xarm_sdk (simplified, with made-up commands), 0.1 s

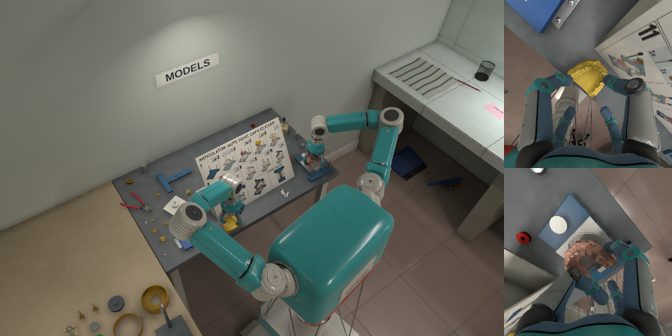R 397 -386 58, -1 0 -100, -98 20 1, 20, tips 0 23 83, 38 0 124, 0 56 123, -37 0 124. L 412 107 71, 0 0 -100, 99 -14 0, 61, tips 0 37 124, 37 0 123, 0 -37 123, -38 0 123. Base. Camera -296 696 1474, 46 -45 -77, -69 -72 2
right.set_servo_cartesian([396.6, -386.1, 57.5, 179.4, -0.1, -101.5])
right.set_gripper_position(134)
right.move_thumb(0.0, 22.6, 83.0)
right.move_index(38.2, 0.0, 124.4)
right.move_middle(0.0, 55.9, 123.0)
right.move_ring(-37.1, 0.0, 124.2)
left.set_servo_cartesian([411.5, 106.6, 71.1, 179.9, -0.1, 82.1])
left.set_gripper_position(414)
left.move_thumb(0.0, 37.3, 123.6)
left.move_index(37.1, 0.0, 123.1)
left.move_middle(0.0, -37.5, 122.7)
left.move_ring(-37.7, 0.0, 123.2)
base.move(0.0, 0.0, 0.0)

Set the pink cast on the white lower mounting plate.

right.set_servo_cartesian([396.1, -386.3, 56.6, 180.2, -0.4, -101.3])
right.set_gripper_position(136)
right.move_thumb(0.0, 22.4, 82.5)
right.move_index(29.1, 0.0, 122.7)
right.move_middle(0.0, 56.7, 123.5)
right.move_ring(-28.0, 0.0, 122.6)
left.set_servo_cartesian([411.4, 106.8, 70.9, 179.9, -0.1, 82.1])
left.set_gripper_position(415)
left.move_thumb(0.0, 37.0, 122.9)
left.move_index(37.5, 0.0, 123.1)
left.move_middle(0.0, -37.1, 123.0)
left.move_ring(-38.0, 0.0, 123.2)
